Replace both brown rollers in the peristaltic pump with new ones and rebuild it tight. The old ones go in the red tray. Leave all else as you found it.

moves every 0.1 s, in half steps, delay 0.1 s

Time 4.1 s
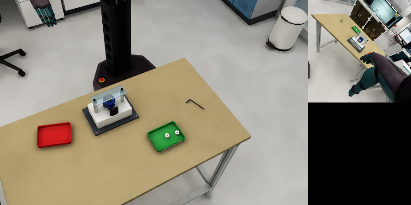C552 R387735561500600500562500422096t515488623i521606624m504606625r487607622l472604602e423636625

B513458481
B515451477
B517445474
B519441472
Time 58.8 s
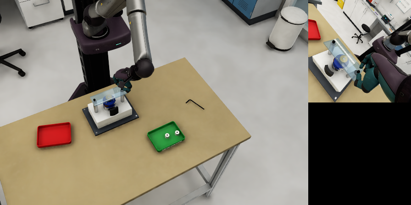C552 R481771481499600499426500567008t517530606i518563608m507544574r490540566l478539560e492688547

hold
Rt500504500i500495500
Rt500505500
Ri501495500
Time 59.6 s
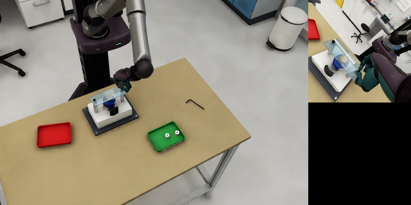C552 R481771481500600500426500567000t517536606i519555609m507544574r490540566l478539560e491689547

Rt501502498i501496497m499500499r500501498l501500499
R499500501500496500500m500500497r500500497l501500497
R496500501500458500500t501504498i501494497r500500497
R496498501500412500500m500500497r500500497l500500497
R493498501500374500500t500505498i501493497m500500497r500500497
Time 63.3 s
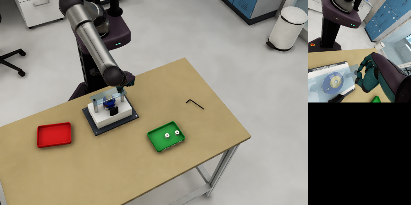C552 R481771481501600499513501599000t517536606i519554609m507545563r489543556l478542551e432690521

hold
hold
hold
hold
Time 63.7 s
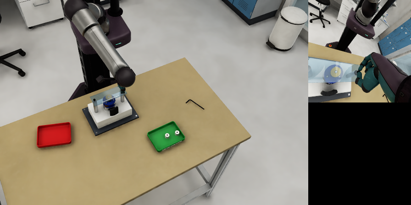C552 R481771481500600500492500600000t517536606i519554609m507545563r489543556l478542551e435692519

R499498501500500500500
hold
hold
hold
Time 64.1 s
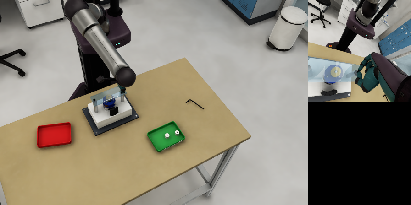C552 R481771481500600500492500600000t517536606i519554609m507545563r489543556l478542551e435692519

hold
Rt501504498i501495497
Rt500499500i500501500
R499500501t500497500i500502500
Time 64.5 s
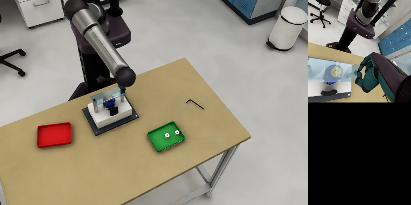C552 R481771481500600500492500600000t517536606i519555609m507545563r489543556l478542551e435692519

Rt500495501i500505500
Rt500493501i499510500m500499503r500499502l500499502
Rt501497500i499508499m500498507r501497504l501498503
Ri499504499m500498507r500498506l501498506
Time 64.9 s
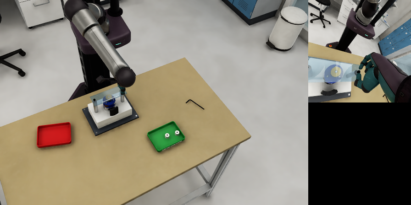C552 R481771481500600500492500600009t517529607i518564608m507544566r490541558l478541553e435692519

Rm500500506r500499503l500499504
R499498501500522500500m499500505r500500502l500500502
R497498500500558500500r500500502l500500502
R496498499500592500500m500500502
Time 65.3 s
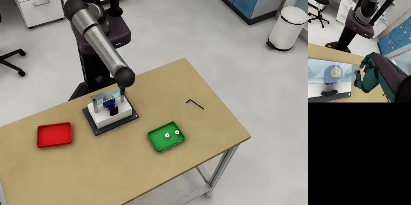C552 R481771481500600500503500600009t518530606i518564608m506543573r490540563l478540557e434691519

R497498497499610499500r500500502
R494488497499606499500r500500502l501500501
R493474496500592500500r500500502l501500501
R483470492501592499500
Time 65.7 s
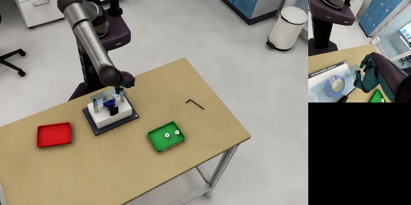C552 R480769480499600500561501579009t518530606i518564608m506543574r490540565l479539559e427685526

R473474487500606497500
R463484483499624499500
R456492482499636499500
R456496482499642499500
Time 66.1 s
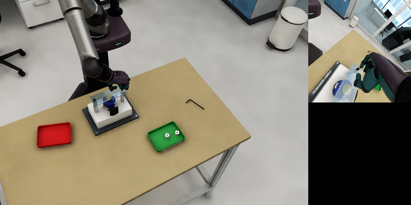C552 R476766478499600500594501533009t518530606i518564608m506543574r490540566l479539559e423676539

R459498482499644499500
R462498485500644500500
R462500485500644500500
R466498486497634500500
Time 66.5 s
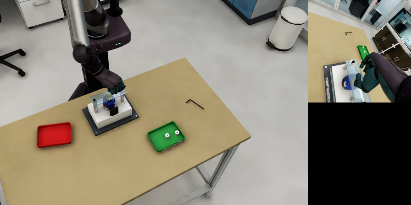C552 R469767474499600502584501446009t518530606i518564608m506543574r490540566l479539559e427667556

R470498487497618500500
R475498492497602500500
R477498492497590500500
R482498493497582500500
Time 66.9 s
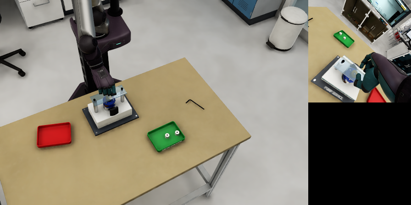C552 R465767473500600501541501409009t518530606i518564608m506543574r490540566l479539559e437663566

R484496493497576500500
R487496493499570501500
R486496492499570501500
R483496492499574501500
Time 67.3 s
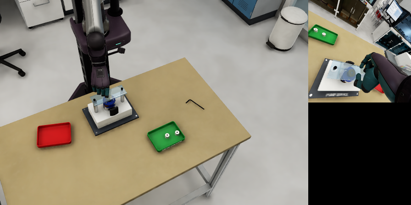C552 R463767472501600501507501400009t518530606i518564608m506543574r490540566l479539559e446663569

R482496490499578501500
R479496490499582501500
R474496486499598504500
R467498485500616503500
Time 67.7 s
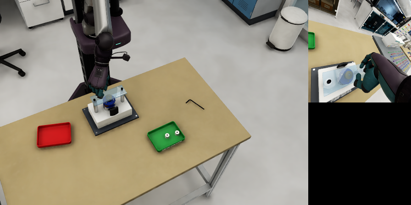C552 R460767470502600501462502408009t518530606i518564608m506543574r490540566l479539559e456664568

R463498480499632504500
R460498480500640503500
R462504482500640503500
R465514485500634503500
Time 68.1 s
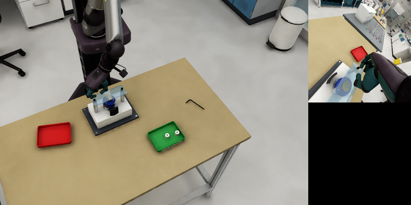C552 R454766466501600500409501458009t518530606i518564608m506543574r490540566l479539559e470671558

R475528489501606501500
R484536496501574501500
R493530499501542499500
R496518501
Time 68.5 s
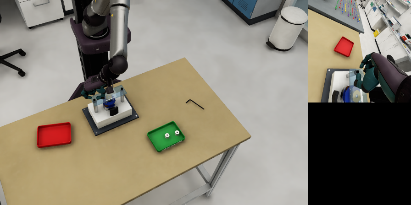C552 R451771465500600500400500506009t518530606i518564608m506543574r490540566l479539559e479680546

hold
hold
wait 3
R497498503t500505500i501495500
hold
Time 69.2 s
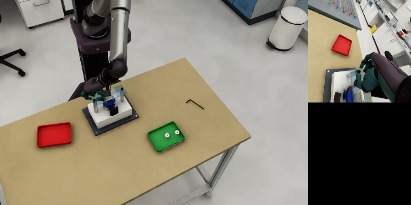C552 R451772465501600500400501509009t518530606i518564608m506543574r490540566l479539559e479681545

Ri501495500
Ri500495500
Ri500495500
Ri501495500
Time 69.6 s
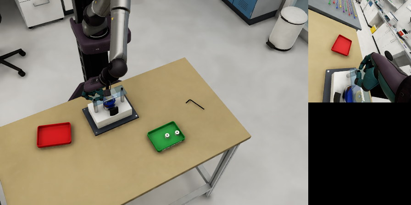C552 R451772465501600500400501509000t518535607i518557608m506543574r490540566l479539559e479681545

Rt500497500
Rt500502498i500497498
R499500501500492500500i500497497m500500498r500500498l500500498
R499500501500454500500t500504499i500496498m500500497r500500497
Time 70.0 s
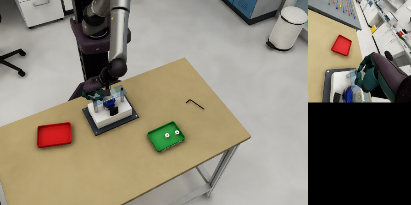C552 R450772465501600500400501509000t518535606i519555608m507543573r490540565l479539559e479681545

R496500501500408500500t500504499m500500497r500500497l500500497
R494500500499374501500t500505498i501495497m500500497r500500497
R496500499499358501500t500506498i501494497m500500497r500500497l501501498
R497500500499354501500t500507497i501494497m500500497l501501498
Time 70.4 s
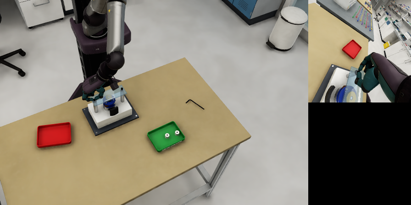C552 R450772465501600500412501453000t518535606i519554608m507543569r490540561l479540556e471672555

R499500499500358500500i501493497m500500497r500501498l500501498
R499500501499376501500t500508496i501493496m500500497r500501498l500500498
R499500501497400500500i502492496r500501498l500501498
R499500501497418500500t501509496i502491495m500501498r500501498
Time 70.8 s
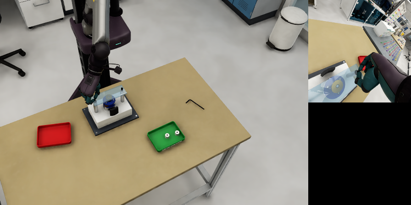C552 R450772464500600501464501407000t518536606i519555608m507543566r490541559l479541553e455666560

R499500501497428500500e418492500
R499500501497432500500
R499500501499434501500m500501498r500501499l500500499e415500492
R499500501500434500500e414504488
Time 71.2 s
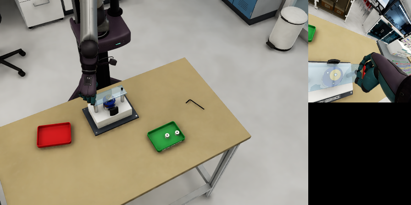C552 R450772464500600501503501400000t518536606i520555608m507545564r490542557l478542552e442665560

R499500501500432500500e417508485
R499502501499430499500
R500502503500416497500
R500500503500398497500e388536459
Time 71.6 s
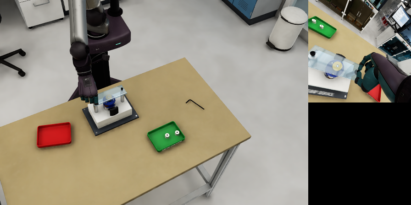C552 R450772464499600501541501409000t518536606i520555608m507545563r490542557l478542551e428667557

R501500501500378497500
R501500501499362496500
R501500504499354496500
R501500504500350497500
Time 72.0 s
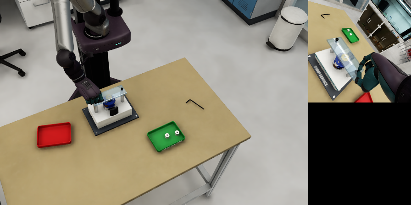C552 R451772463499600500591501458000t518536606i520555608m507545563r490542557l478542551e411676547

R500500506500348497500
R499500504501348499500
R497500506501348499500
R497500506503350500500
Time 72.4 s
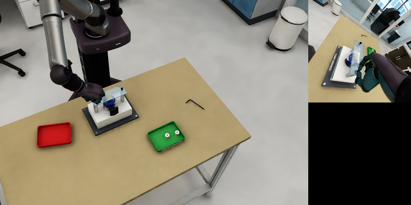C552 R452772464500600499592501540000t518536606i520555609m507545563r490542557l478542551e406690530

R497500506501350501500
R496500507501350501500
R496500504501376501500
R494500503504420501500
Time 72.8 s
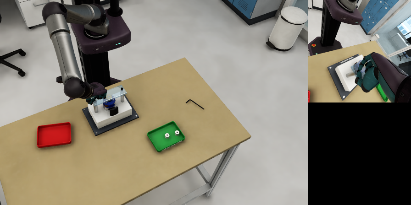C552 R452772464500600499534501594000t518536606i520555609m507545563r490542557l478542551e415700517

R496500501
R496500501501486501500
hold
hold
